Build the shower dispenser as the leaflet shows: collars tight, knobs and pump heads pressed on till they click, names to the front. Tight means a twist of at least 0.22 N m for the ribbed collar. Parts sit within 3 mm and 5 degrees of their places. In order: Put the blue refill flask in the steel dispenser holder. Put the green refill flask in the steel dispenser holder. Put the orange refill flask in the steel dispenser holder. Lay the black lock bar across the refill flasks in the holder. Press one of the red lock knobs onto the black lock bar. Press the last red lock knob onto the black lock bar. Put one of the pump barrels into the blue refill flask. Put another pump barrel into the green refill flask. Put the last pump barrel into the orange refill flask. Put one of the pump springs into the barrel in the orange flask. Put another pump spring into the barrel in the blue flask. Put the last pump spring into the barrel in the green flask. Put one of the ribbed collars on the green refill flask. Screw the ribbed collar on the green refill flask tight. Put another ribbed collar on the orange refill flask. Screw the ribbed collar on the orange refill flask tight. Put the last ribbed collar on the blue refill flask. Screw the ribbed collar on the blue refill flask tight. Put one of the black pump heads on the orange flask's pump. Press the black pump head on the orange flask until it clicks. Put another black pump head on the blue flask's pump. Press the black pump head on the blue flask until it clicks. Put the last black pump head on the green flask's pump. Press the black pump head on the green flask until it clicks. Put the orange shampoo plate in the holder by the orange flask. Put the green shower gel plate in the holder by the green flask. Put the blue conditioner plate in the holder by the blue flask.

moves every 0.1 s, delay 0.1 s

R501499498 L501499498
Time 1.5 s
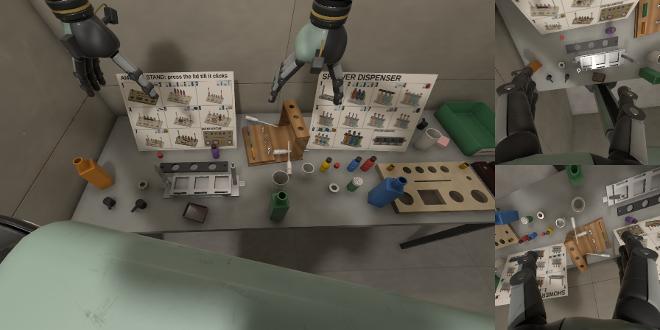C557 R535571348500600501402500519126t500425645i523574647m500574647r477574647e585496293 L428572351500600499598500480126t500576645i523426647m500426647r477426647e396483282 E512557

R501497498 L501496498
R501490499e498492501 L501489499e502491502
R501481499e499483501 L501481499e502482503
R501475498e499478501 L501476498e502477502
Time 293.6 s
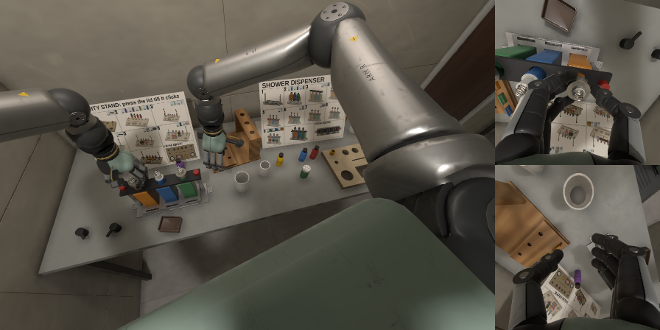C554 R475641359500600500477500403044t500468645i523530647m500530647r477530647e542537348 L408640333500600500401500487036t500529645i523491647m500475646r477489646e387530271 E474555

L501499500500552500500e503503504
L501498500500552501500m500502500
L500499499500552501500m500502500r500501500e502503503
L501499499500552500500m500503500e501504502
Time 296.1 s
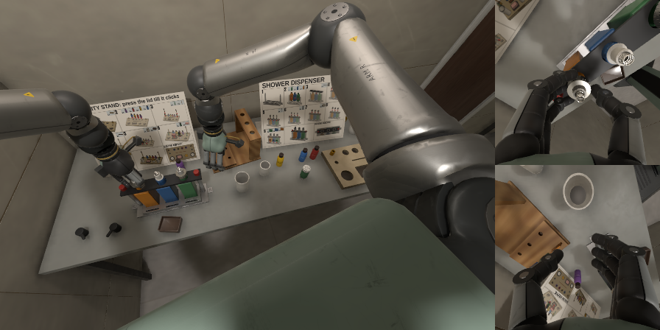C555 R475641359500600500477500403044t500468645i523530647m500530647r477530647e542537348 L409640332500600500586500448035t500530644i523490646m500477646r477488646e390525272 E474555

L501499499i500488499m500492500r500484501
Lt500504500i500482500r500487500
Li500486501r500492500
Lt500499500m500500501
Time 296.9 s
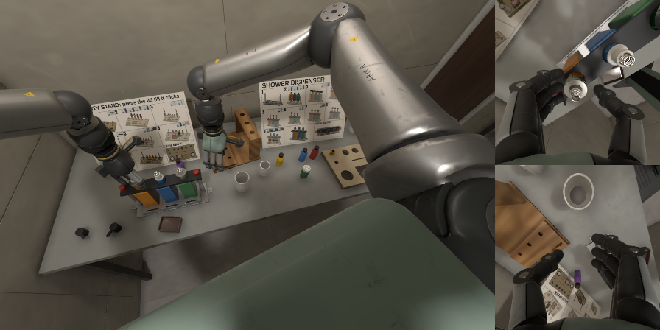C555 R475641359500600500477500403044t500468645i523530647m500530647r477530647e542537348 L409639333500600500592500461047t500534645i523470646m500470647r477471647e390525272 E474555

L500496499500449500500
L501499500501448500500
L501500500501447500500
L500499499500447500500
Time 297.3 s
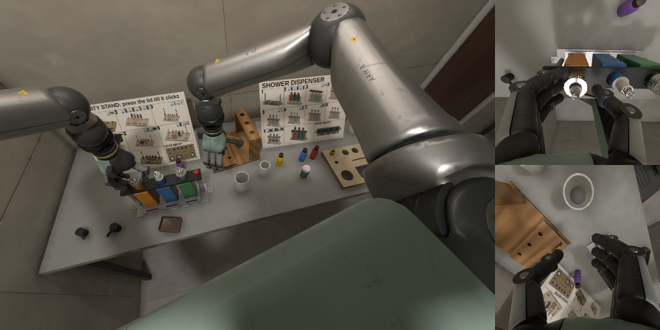C554 R475641359500600500477500403044t500468645i523530647m500530647r477530647e542537348 L409639333500600500596500528044t500532645i523470646m500470647r477471647e387530271 E474555

L500499499500447500500
L500499499500447500500
L500500499500448500500
L501500499500447500500e499510501
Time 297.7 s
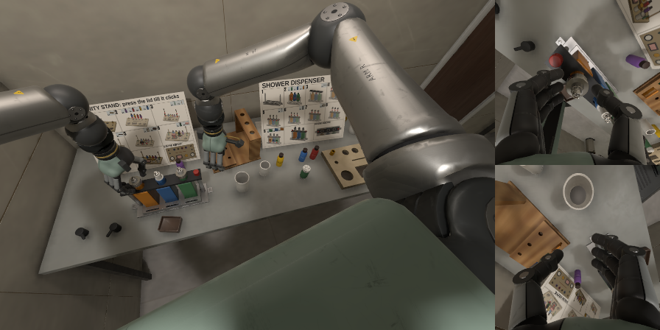C554 R475641359500600500477500403044t500468645i523530647m500530647r477530647e542537348 L409639333500600500537500593044t500532645i523470646m500470647r477471647e384537269 E474555

L500499499500447500500
L500499499500447500500e502501502
L500499498500447500500
L501498499501448500500e502499502
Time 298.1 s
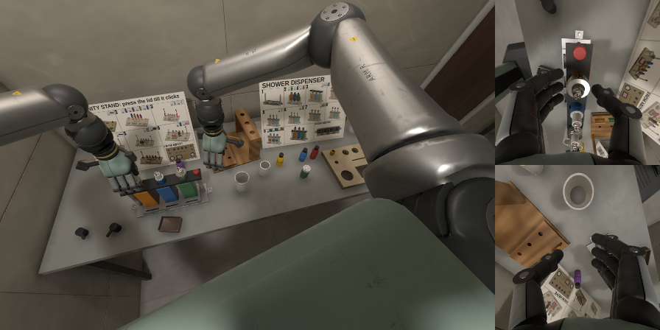C555 R475641359500600500477500403044t500468645i523530647m500530647r477530647e542537348 L409638333500600500459500591044t500532645i523470646m500470647r477471647e384538269 E474555

L500500498500447500500
L500499499500447500500e503499503
L500500498500447500500
L501498499500447500500e502499502
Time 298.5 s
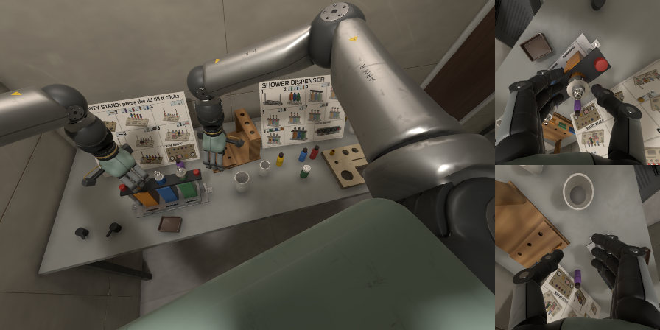C554 R475641359500600500477500403044t500468645i523530647m500530647r477530647e542537348 L408638333500600500406500535044t500532645i523470646m500470647r477471647e384539269 E474555

L501500497500446500500e502499502
L501498499500447500500e502498502
L501499498500447500500e501503502
L501499498500447500500e500504501
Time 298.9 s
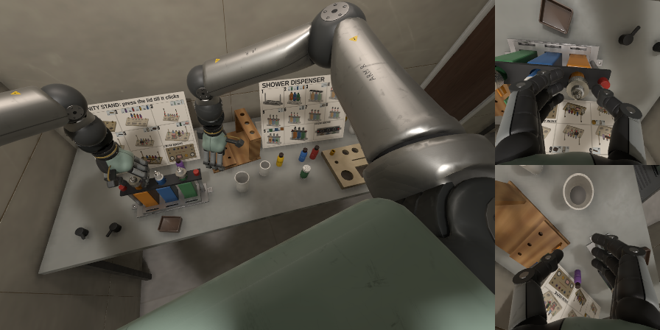C554 R475641359500600500477500403044t500468645i523530647m500530647r477530647e542537348 L409639333500600500410500456044t500532645i523470646m500470647r477471647e384538269 E474555

L500500498500448500500e501500501
L500499499501448500500e502501502
L502498499501447500500e502500502
L502499498500447500500
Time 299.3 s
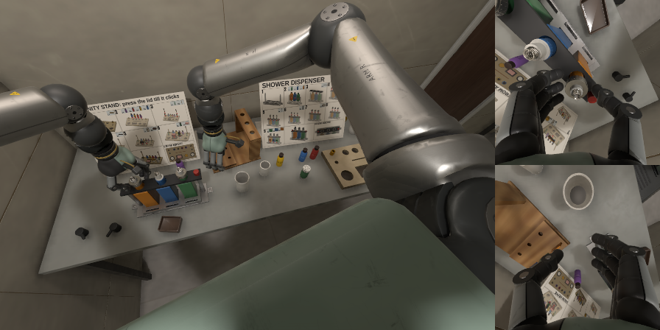C554 R475641359500600500477500403044t500468645i523530647m500530647r477530647e542537348 L409638332500600500469500405044t500532645i523470646m500470647r477471647e383538269 E474555

L501499499500447500500e503500503
L501500499500447500500
L502500499501447500500e501507502
L501503498500451500500
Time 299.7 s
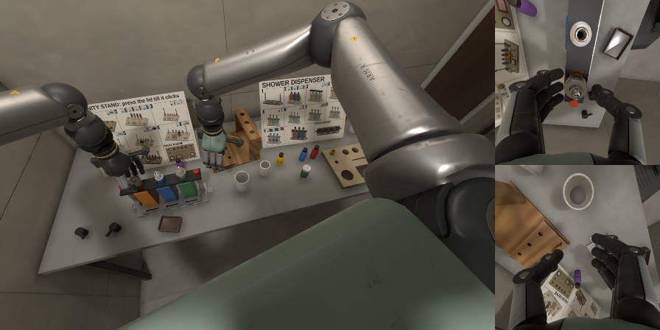C555 R475641359500600500477500403044t500468645i523530647m500530647r477530647e542537348 L409638332500600500547500412044t500532645i523470646m500470647r477471647e383540269 E474555

L500502499500470500500
L501501499500489500500
hold
L501499499
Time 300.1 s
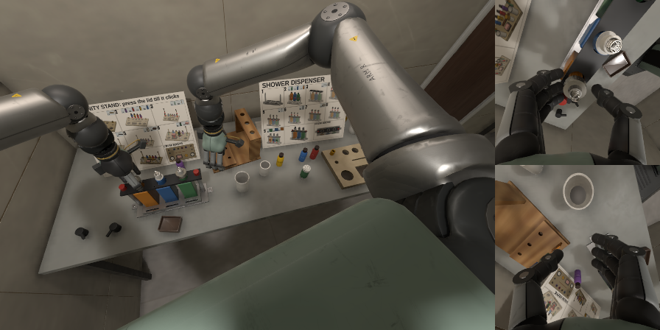C554 R475641359500600500477500403044t500468645i523530647m500530647r477530647e542537348 L409639332500600500569500428044t500532645i523470646m500470647r477471647e383542269 E474555

Lt500498500i500501500m500502500r500502500
Lt500495500i500505500m500505500r500505500
Lm500505500
Lt500495500i500505500m500505500r500505500
Lt500498500i500501500m500501500r500501500
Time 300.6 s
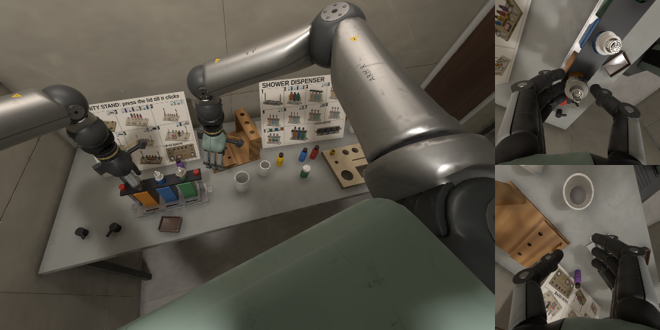C554 R475641359500600500477500403044t500468645i523530647m500530647r477530647e542537348 L409639332500600500569500427036t500528645i523474646m500474647r477475647e383542269 E474555

Lt500495498i500502499m500503499r500502499
Lt500488497i500505499m500507498r500505499
Lt500483494i500508498m500510497r500508498
Lt500486495
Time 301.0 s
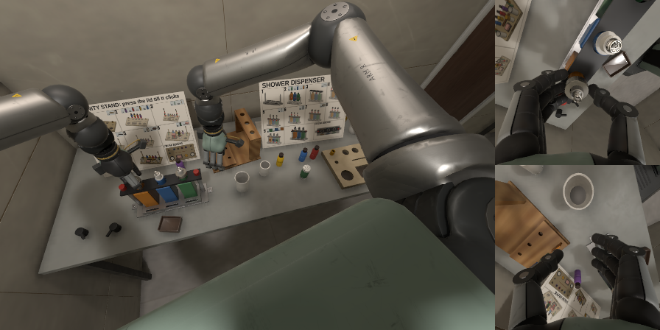C555 R475641359500600500477500403044t500468645i523530647m500530647r477530647e542537348 L409639332500600500569500427031t500523644i523480645m500474647r477480645e383542269 E474555

Lt500488496i500505499m500514497r500505499
L501498499500504500500t500493498i500502500m500512498r500502500
L500498499500522500500t500495499i500499501r500500501
L500499498500542500500t500496499i500498501m500511498e504490503
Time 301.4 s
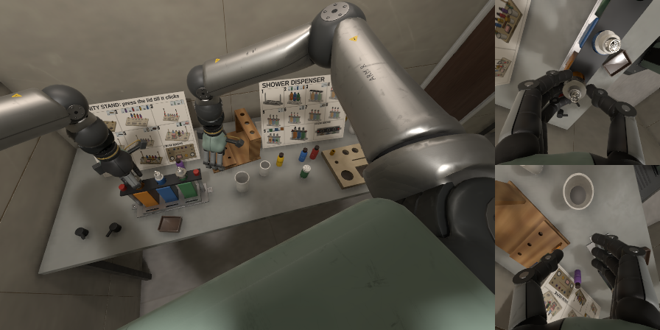C555 R475641359500600500477500403044t500468645i523530647m500530647r477530647e542537348 L409639333500600500558500418031t500521644i523484645m500472647r477484645e383541269 E474555

L500499498500551500500t500497500i500497501m500509498r500498501
L501499499500553500500t500498500i500497501r500497501
L500499499500553500500t500499500i500497501m500507499
L500499499500553500500t500499500i500497501r500497501e507487505
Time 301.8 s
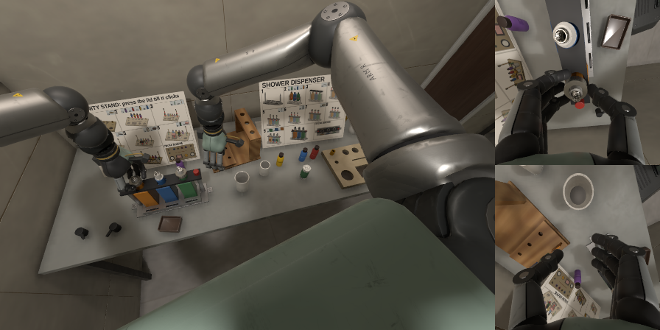C554 R475641359500600500477500403044t500468645i523530647m500530647r477530647e542537348 L409639332500600500483500401032t500523645i523480646m500473647r477481646e384536269 E474555

L500499500500553500500t500499500m500506499r500498500
L500499500500553500500t500499500i500498500m500505499r500498500
L500499499500553500500t500499500
L500499499500553501500e505496504
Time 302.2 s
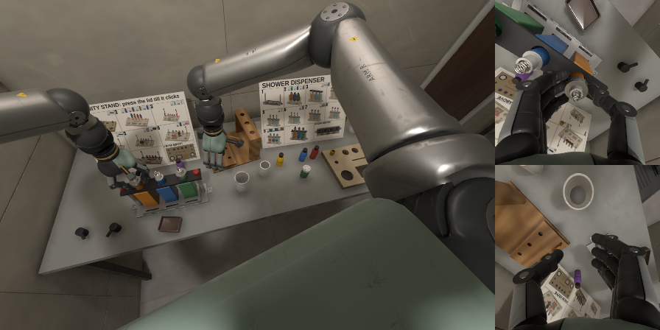C554 R475641359500600500477500403044t500468645i523530647m500530647r477530647e542537348 L408640333501600500418501443033t500525645i523478646m500474647r477479646e386531270 E474555

L500499499500554501500m500505499
L501499500500553500500t500498499m500505499e503502504
L501499500500553500500
L501500499500553501500t500497499e502503503
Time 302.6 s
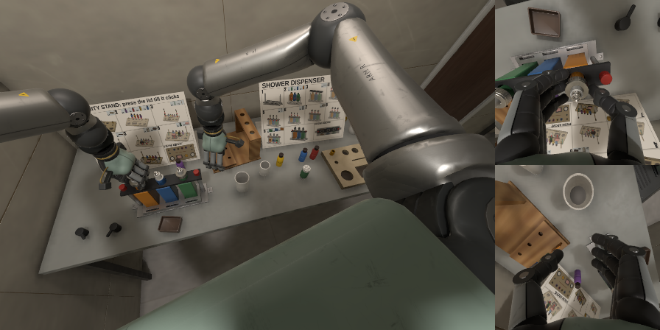C554 R475641359500600500477500403044t500468645i523530647m500530647r477530647e542537348 L408640333500600500402500520033t500525645i523478646m500475647r477479646e387530271 E474555

L501499499500553501500t500496499i500501500m500506499r500501500
L501499499499552500500t500495499i500502500r500502500e502501502
L501499499499553500500e502504503
L501500499500554500500e502504503
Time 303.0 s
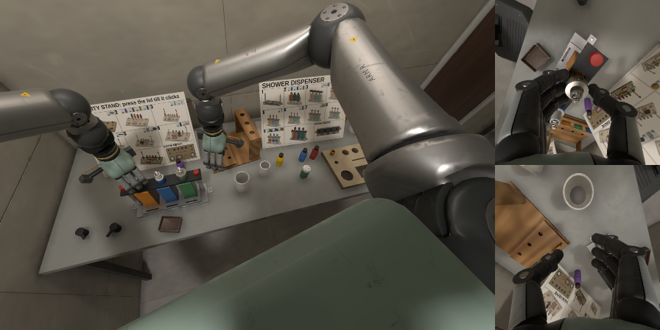C554 R475641359500600500477500403044t500468645i523530647m500530647r477530647e542537348 L409640333500600500446501584032t500525645i523479646m500475647r477480646e387530271 E474555

L501500499500553500500t500496499e502501502
L501499499500553501500t500497499m500505499r500499500e503500503
L501499499500553501500t500498500i500499500e501504502
L501500499500553500500m500504499
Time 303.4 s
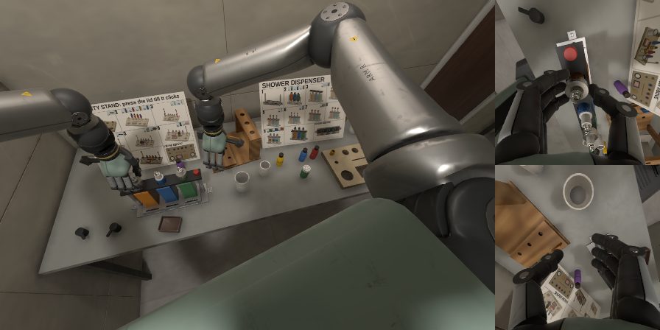C554 R475641359500600500477500403044t500468645i523530647m500530647r477530647e542537348 L409640333500600500524500597032t500525645i523480646m500475647r477480646e387531271 E474555

L501500499500553500500r500499500e501500501
L501499498500554500500t500498499i500499500e501502502
L501500498500553500500e500503501
L501500498500553500500e502501502
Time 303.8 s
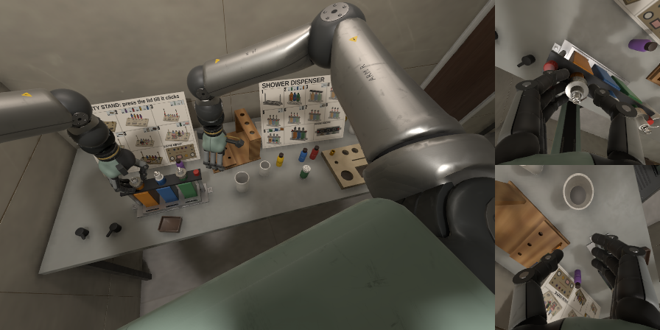C554 R475641359500600500477500403044t500468645i523530647m500530647r477530647e542537348 L409640333500600500586500551033t500525645i523478646m500475647r477479646e387530271 E474555

L501499498500553500500t500497499m500505499e502501502
L501499498500553500500t500495499i500501500r500501500
L501499499500553500500t500494499m500506499
L501499499500550501500i500502500
